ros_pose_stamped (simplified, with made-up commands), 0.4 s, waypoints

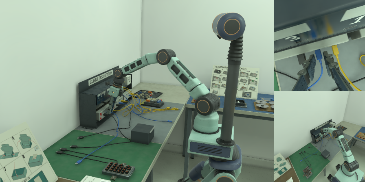R 687 -168 892, 28 0 -96, 0 -100 0, 25. Base. Camera -61 1463 1536, 31 -91 -27, -94 -33 2
pose: {position: {x: 0.6872, y: -0.1683, z: 0.8924}, orientation: {x: -0.990, y: 0.002, z: -0.140, w: 0.001}}
gripper: {position: 0.0248}
base: {forward: 0.0000, left: 0.0000, turn_left: 0.000}

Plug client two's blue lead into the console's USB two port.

pose: {position: {x: 0.6740, y: -0.1548, z: 0.9084}, orientation: {x: -0.991, y: -0.006, z: -0.137, w: 0.006}}
base: {forward: 0.0003, left: 0.0000, turn_left: 0.000}
